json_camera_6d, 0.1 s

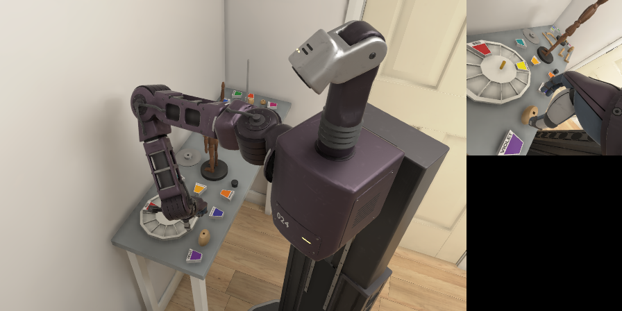R -123 193 1148, 2 74 67, 29 -64 71, 52, tips 13 7 105, 20 72 105, 5 72 105, -9 34 55, -18 32 50. Base. Camera 1042, 0 -72 -69
{"arm": {"position": [-0.123, 0.193, 1.148], "rotation": [-0.956, -0.181, 0.231, 0.292, -0.645, 0.706], "gripper": 0.052, "thumb": [0.013, 0.007, 0.105], "index": [0.020, 0.072, 0.105], "middle": [0.005, 0.072, 0.105], "ring": [-0.009, 0.034, 0.055], "little": [-0.018, 0.032, 0.050]}, "base": [0.000, 0.000, 0.000]}

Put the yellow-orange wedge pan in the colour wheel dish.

{"arm": {"position": [-0.131, 0.155, 1.208], "rotation": [-0.936, -0.261, 0.234, 0.349, -0.636, 0.688], "gripper": 0.052, "thumb": [0.013, 0.007, 0.105], "index": [0.020, 0.072, 0.105], "middle": [0.005, 0.072, 0.105], "ring": [-0.009, 0.034, 0.055], "little": [-0.018, 0.032, 0.050]}, "base": [0.000, 0.000, 0.000]}
